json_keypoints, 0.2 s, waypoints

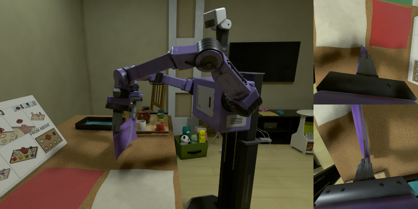R 529 15 159, 5 20 -98, 92 -40 -3, 2. L 607 196 164, 21 27 -94, 91 -39 9, 2. Base. Camera 580 879 410, -20 -96 -22, -98 20 -1
{"right": {"points": [523.2, -9.0, 276.0, 519.2, 19.3, 159.0, 539.3, 10.6, 158.2]}, "left": {"points": [582.1, 163.8, 276.7, 617.2, 191.9, 164.9, 597.1, 200.6, 163.0]}, "base": [0.0, 0.0, 0.000]}

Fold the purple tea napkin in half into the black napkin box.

{"right": {"points": [541.0, 2.5, 287.0, 541.3, 37.6, 171.7, 560.5, 26.1, 170.5]}, "left": {"points": [609.8, 168.8, 285.1, 659.9, 196.5, 179.0, 641.2, 207.7, 175.4]}}
